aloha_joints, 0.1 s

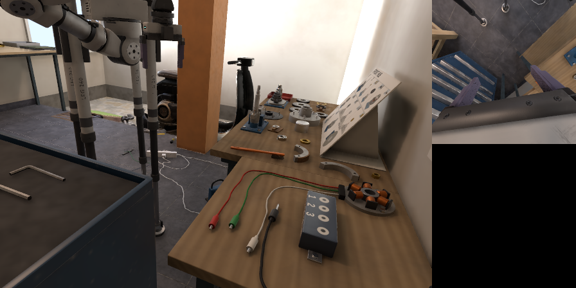R joints 66 110 -54 139 -50 96 -98, 477 57 243, 0 0 -100, 0 100 0, 110. Torso joints 584. Base. Camera 1295 -291 356, -75 53 -40, 55 83 7
[1.151, 1.915, -0.942, 2.430, -0.873, 1.676, -1.711, 1.00, 0.584, 0.000, 0.000, 0.000]

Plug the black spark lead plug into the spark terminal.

[1.152, 1.915, -0.941, 2.430, -0.872, 1.677, -1.712, 1.00, 0.584, 0.055, 0.016, 0.001]
